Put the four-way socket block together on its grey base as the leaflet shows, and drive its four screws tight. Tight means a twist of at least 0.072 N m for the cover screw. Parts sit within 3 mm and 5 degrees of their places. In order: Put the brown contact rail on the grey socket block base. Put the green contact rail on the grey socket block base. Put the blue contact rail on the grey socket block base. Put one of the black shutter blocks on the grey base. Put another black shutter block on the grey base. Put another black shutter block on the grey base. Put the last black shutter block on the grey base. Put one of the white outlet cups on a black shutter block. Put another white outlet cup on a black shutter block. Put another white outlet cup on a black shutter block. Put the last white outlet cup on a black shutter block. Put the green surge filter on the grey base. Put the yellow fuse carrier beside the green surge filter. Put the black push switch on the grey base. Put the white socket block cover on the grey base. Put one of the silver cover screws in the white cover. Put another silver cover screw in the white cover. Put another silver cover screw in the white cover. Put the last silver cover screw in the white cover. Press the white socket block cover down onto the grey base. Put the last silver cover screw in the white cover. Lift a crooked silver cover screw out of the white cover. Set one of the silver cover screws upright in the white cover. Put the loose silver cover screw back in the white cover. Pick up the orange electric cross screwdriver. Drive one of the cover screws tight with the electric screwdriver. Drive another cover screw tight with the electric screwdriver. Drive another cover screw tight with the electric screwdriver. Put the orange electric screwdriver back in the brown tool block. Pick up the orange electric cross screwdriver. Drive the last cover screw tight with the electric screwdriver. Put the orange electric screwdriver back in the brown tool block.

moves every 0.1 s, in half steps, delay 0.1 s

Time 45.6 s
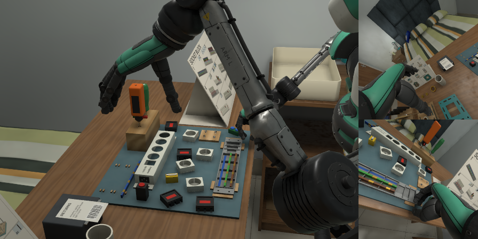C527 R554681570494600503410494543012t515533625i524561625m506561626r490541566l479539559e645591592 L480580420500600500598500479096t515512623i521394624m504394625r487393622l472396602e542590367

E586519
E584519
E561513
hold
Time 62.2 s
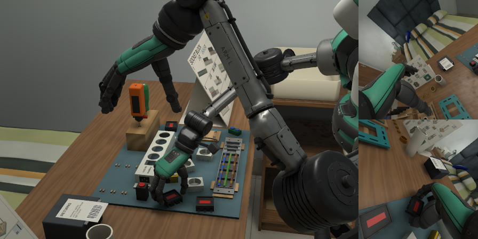C527 R488687498500600500414500449059t515510624i524584625m507584626r490540566l478539559e568618567 L480580420500600500598500479096t515512623i521394624m504394625r487393622l472396602e542590367

Rt500505500i500495500m500495500
Rt500505500i500495500m500495500
Rt500504500i500495500m500495500
Rt500499500i500495500m500494500
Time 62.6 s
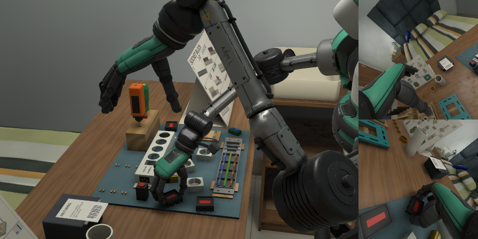C527 R488687498500600500414500449048t515515624i524578626m507578626r490540566l478539559e568618567 L480580420500600500598500479096t515512623i521394624m504394625r487393622l472396602e542590367

Rt500505500i500498500m500497499
Rt501518498i499494499m499494498r500500498l501500498
Rt502529494i499490498m499490497r500500497
Rt502530493i499487497m499488496r500500497l501501497
Rt502530492i499484497m500485496r500500497
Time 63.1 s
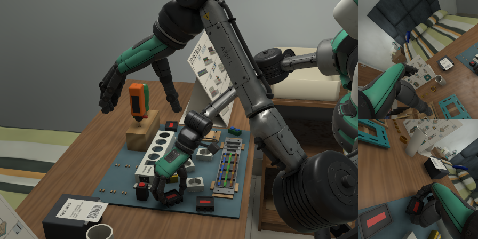C527 R488687498500600500414500449045t515517625i523576626m506576625r490540564l479539558e568618567 L480580420500600500598500479096t515512623i521394624m504394625r487393622l472396602e542590367

Rr500500497l501500498
Rr500500497l500500498
Rr500500497l500500498
hold
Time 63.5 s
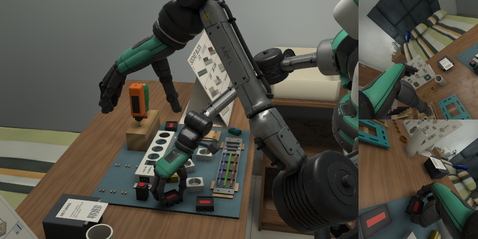C527 R488687498500600500414500449044t515517624i524576625m507576625r490540561l479540555e568618567 L480580420500600500598500479096t515512623i521394624m504394625r487393622l472396602e542590367

Rr500501497l500501498
R500490500
R500474500
R510460510500504500500r500501499l500501499
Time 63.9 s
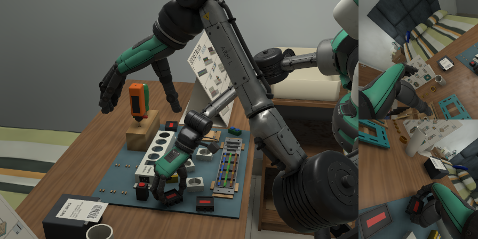C527 R488686498500600500414500449044t515517624i524576625m507576625r490541557l478541552e568618567 L480580420500600500598500479096t515512623i521394624m504394625r487393622l472396602e542590367

R530458530500512500500
R548462551500522500500
R563470570500530500500r499501499l500500499e561480564
R572478581500534500500
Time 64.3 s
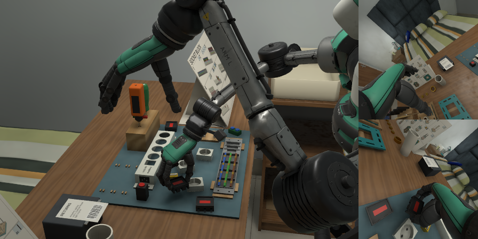C527 R494678505499600500409499458044t515517624i524576625m507576625r490542557l478542551e574615574 L480580420500600500598500478096t515512623i521394624m504394625r487393622l472396602e542590367

R576484585502534499500
R577488584500534497500
R576488583500536497500
R576490583500536497500
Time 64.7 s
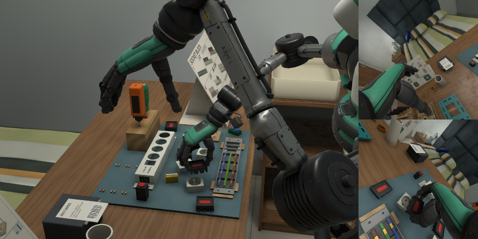C527 R510675521499600500402499481044t515517624i524576625m507576625r490542556l478542551e590612586 L480580421500600500598500478096t515512623i521394624m504394625r487393622l472396602e542590367

R577492584502536499500
R577494584502536499500
R577498584500536497500
R571506576499532498500
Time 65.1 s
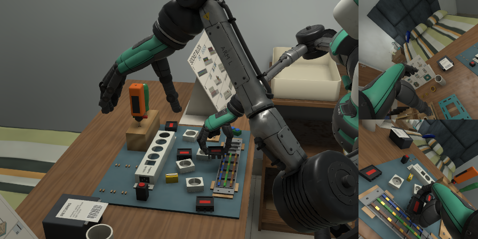C527 R525673538499600500400499506044t515517624i524576625m507576625r490542556l478542551e608607593 L480580421500600500598500478096t515512623i521394624m504394625r487393622l472396602e542590367

R562516566500528497500
R543526545502518499500
R521534522502510499500
R505532506
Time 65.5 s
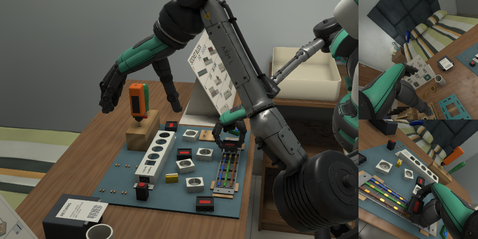C527 R536677549500600500403500523044t515517624i524576625m507576625r490542556l478542551e623602595 L480579420500600500598500479096t515512623i521394624m504394625r487393622l472396602e542590367

R498518501
hold
hold
hold
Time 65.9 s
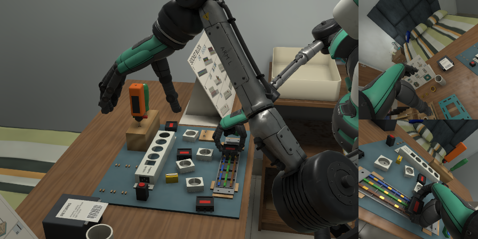C527 R536680550500600500403500523044t515517624i524576625m507576625r490542556l478542551e623603595 L480580421500600500598500479096t515512623i521394624m504394625r487393622l472396602e542590367

R500504500
R500510500
R500514500498500501500
R499514498
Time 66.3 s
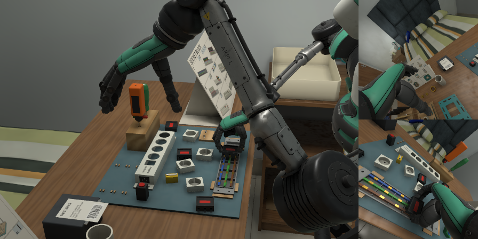C527 R536681550500600501403500523044t515517624i524576625m507576625r490542556l478542551e622604595 L480580420500600500598500478096t515512623i521394624m504394625r487393622l472396602e542589367

R499512498
R502508499
R504502499
R507502499
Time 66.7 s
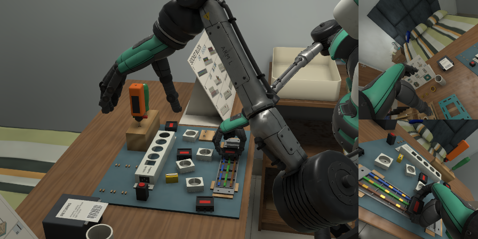C527 R536683549500600500403500523044t515517624i524576625m507576625r490542556l478542551e622605595 L480580420500600500598500479096t515512623i521394624m504394625r487393622l472396602e542589367

R507502499
R504500499
R503502497
R502504499
